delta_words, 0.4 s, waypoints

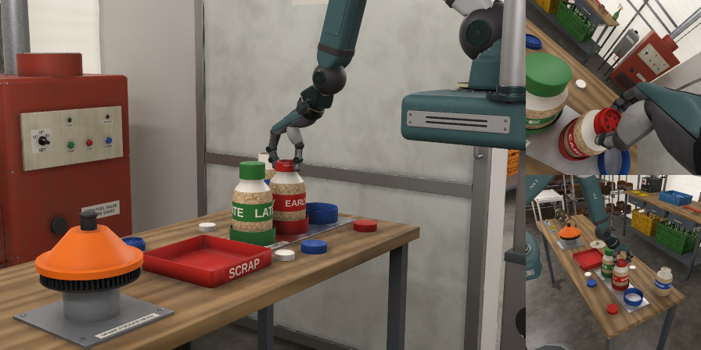R 54 264 1635, 0 100 0, -73 -1 68, 49, tips 17 12 124, 20 76 125, 4 76 125. Camera 430, 0 17 98, 100 0 0

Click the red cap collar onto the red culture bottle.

R right 1 up 9 away 1 tipaway 0 close 15t503552480i500468490m501481495
